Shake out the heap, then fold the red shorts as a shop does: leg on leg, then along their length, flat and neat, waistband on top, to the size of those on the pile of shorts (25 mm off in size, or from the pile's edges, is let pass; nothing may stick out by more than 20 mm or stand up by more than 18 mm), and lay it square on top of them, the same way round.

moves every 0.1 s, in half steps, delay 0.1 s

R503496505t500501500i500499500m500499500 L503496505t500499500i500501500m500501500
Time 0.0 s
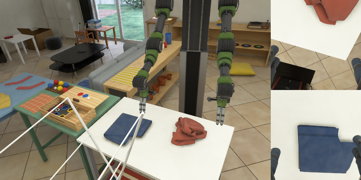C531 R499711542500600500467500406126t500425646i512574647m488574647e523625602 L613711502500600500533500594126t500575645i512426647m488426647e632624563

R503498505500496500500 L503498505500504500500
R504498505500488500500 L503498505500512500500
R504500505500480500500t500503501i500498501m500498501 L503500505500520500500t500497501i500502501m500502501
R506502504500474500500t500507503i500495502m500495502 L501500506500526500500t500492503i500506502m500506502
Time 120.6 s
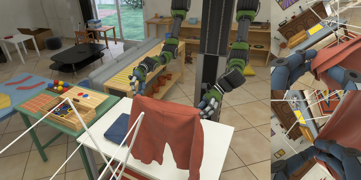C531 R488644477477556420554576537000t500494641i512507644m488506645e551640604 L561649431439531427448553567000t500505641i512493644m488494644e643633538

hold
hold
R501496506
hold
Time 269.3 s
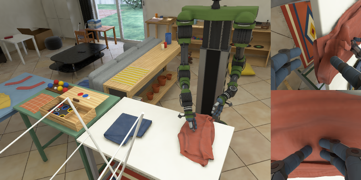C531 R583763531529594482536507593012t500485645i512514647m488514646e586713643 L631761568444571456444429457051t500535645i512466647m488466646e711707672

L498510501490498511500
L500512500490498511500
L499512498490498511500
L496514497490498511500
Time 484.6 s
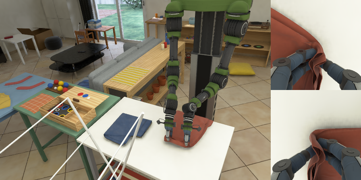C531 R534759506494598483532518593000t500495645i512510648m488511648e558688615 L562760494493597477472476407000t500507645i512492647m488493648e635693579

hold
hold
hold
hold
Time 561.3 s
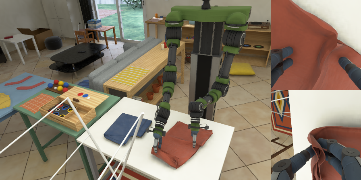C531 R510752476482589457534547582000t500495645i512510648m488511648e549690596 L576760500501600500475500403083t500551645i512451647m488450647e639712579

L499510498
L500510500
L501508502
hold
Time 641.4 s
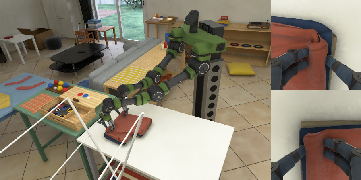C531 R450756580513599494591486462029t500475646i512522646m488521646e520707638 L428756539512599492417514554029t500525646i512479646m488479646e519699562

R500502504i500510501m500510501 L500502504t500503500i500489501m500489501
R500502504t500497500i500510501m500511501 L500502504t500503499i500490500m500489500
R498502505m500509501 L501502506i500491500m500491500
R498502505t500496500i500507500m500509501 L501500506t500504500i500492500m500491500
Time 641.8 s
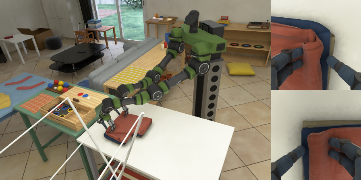C531 R450756580513599494591486462043t500471646i512532647m488530646e520707638 L427756539512599492417514554043t500528645i512469647m488469647e518697562

R497502504 L500500504
R497500504 L500500504
Ri500501500 Li500499500m500498500
R502500504m500502500 Li500501500m500500501
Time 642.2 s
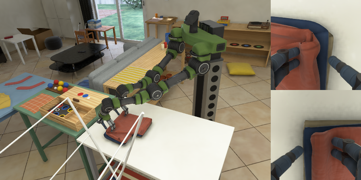C531 R449756581513599495591486462051t500468646i512536647m488535647e519706638 L427756539512599492417514554051t500532646i512463646m488463646e517695562

Ri500498500m500501500 Lm500501501
Ri500497500m500500501 Li500503501m500502501
Ri500497500m500500501 Li500503501m500503500
Ri500496500m500499501 Li500504501m500504500
Ri500496500m500499500 Li500504500
Ri500496500m500499500 Li500505500m500504500
Rm500498500 Li500505499m500505499
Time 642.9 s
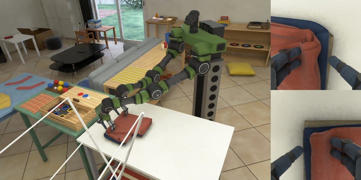C531 R449756581513599495591486462048t500468646i512532647m488533647e519706638 L427756539512599492417514553048t500532646i512467647m488467647e517695562

R501498502t500499500i500498500m500499500 L502498504t500501500i500503499m500503499
R501494502 L502492504m500503499
R501488502 L502486504t500501500
R502480504 L504478505
R502474504m500499500 L504472505m500501500
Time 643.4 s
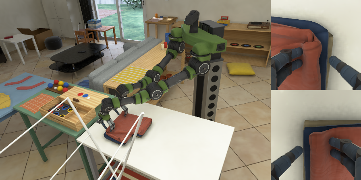C531 R449755581513599495591486462048t500467646i512531647m488533647e519705638 L426755539512599492417514554047t500533646i512469646m488469646e517695562

R504468503i500501500 L506466504i500499500m500499500
R504466503t500502500i500498500m500498500 L505464502501500502500t500498499i500501500m500501500
R504462503502500504500t500508499i500494499m500494499 L505464502502500504500t500492498i500505499m500504499
R504462503503500507500t500502500i500499500m500498500 L505462502503500507500t500498500i500501500m500500501
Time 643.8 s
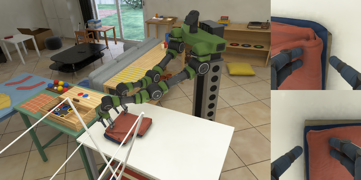C531 R449751581513599495591486462046t500468646i512530647m488532647e519705638 L426750540511599493417513554045t500531645i512469646m488470646e517696562

R504462503505500511500t500510497i500492498m500492498 L505462502506500508500t500491498i500507499m500507499
R504464503503500512500t500502500i500498500m500498500 L505462502507500510500t500499501i500501501m500501501
R504464503503500512500t500505499i500496499m500496499 L505462502507500510500t500500501
R505466502503500512500t500511497i500491498m500491498 L505464502507500510500t500494499i500505499m500505499
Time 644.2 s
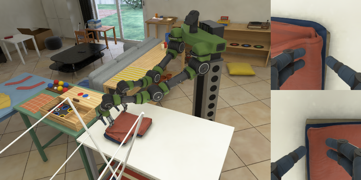C531 R449745581507600497592492461033t500475644i512525646m488526646e520706637 L427745539507600496416508554035t500525645i512474646m488473646e519700561

R504468503505500511500t500501501i500497501m500496501 L504468503505500511500t500498500i500502500m500502500
R503470501504500509500t500501502i500498501m500498501 L504470503504500509500t500496500i500504500m500504500
R501474502503500507500t500497502i500502501m500502501 L504476503503500507500t500498501i500503501m500503501
R503480501503500505500t500508498i500494499m500494499 L504480503504500505500i500504501m500504501
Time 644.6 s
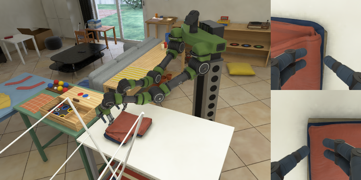C531 R449741581502600499592498461025t500479645i512521646m488522646e521706636 L427740540502600499416502554029t500522645i512476646m488476646e521702560

R504488503t500501500i500499500m500498500 Lt500497499i500503499m500503499
Rt500504499i500497499m500497499 Lt500489496i500509497m500509497
Rt500496502i500501501m500501501 Lt500500501i500501500m500501500
Rt500497501 Lt500503502
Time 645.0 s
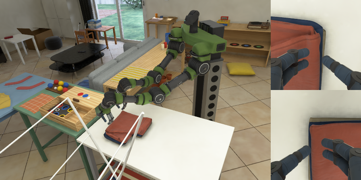C531 R449739581500600500592500461019t500482644i512518646m488519646e522706636 L427739540500600500416500554019t500518644i512481646m488481646e521702560

hold
hold
R503502505t500505500i500495500m500495500 L501502497t500495500i500505500m500505500
R504506509t500505500 L499506494i500505500m500505500
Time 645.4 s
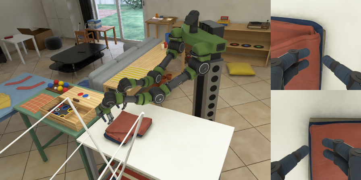C531 R449739581500600500592500461021t500481645i512518647m488519647e522706636 L427739539500600500416500554021t500519646i512481647m488481647e521702560

R506510513t500505500i500495500m500495500 L499510489498500501500t500494500i500505500m500505500
R507514514t500505500i500495500m500495500 L499512487t500494500i500505500m500505500
R509518514t500505500i500495500m500495500 L498516486t500495500i500505500m500505500
R509520515t500505500i500495500m500495500 L497518484t500494500i500505500m500505500
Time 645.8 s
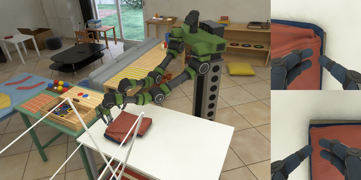C531 R450741582500600500592500461008t500487645i512512647m488513647e523709637 L426741537500600500416500554007t500512646i512488647m488488647e521701559

R509522514t500505500i500495500m500494500 L497522484t500494500i500505500m500505500
R507526514t500505500i500495500m500494500 L498524486i500505500m500505500
R505526511t500505500i500495500m500494500 L498524490i500505500m500505500
R503526507t500507497i500494498m500494498 L499526494t500495498i500503499m500503499
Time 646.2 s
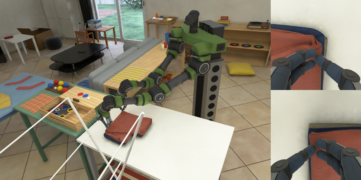C531 R450744584500600500592500461000t500492646i512507647m488507647e524712638 L425744535500600500416500554000t500506646i512493647m488493647e520699558

R504528505t500517491i500486493m500486493 L501528497t500487493i500510495m500510495
R504530505t500524485i500480489m500480489 L503528501t500480488i500515492m500515492
R504528503t500519489i500484492m500484492 L504528503t500477485i500519490m500519490
R502526504t500511494i500490495m500490495 L504528503t500484491i500513494m500513494
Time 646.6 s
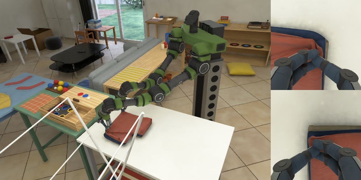C531 R451750584500600500592500461000t500499643i512502645m488502645e525714639 L425749534500600500416500554000t500500643i512497645m488497645e520699557

R501524502t500511494 L504526503i500513494
R502524504t500521487i500482490m500482490 L504524503t500477484i500519489m500519489
R502520504t500523485i500480489m500480489 L504520503
R502518504 L504518503
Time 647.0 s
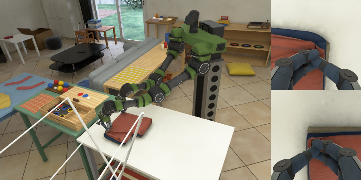C531 R451753584500600500592500461000t500500642i512501645m488501645e525715640 L425753534500600500416500554000t500498642i512498644m488498644e520699557

Rm500481489 Lt500479486
hold
hold
hold
R501502502
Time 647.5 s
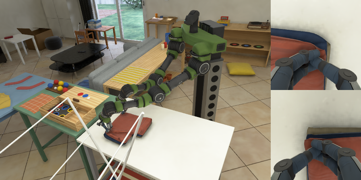C531 R451755584500600500592500461000t500501642i512500644m488501645e525715640 L425755534500600500416500554000t500498641i512499644m488499644e520699557

R501506502 L504504503
R501508502 L504508503
R502510504 L504510503
R502510504 L504510503
R502512504 L504510503m500517491
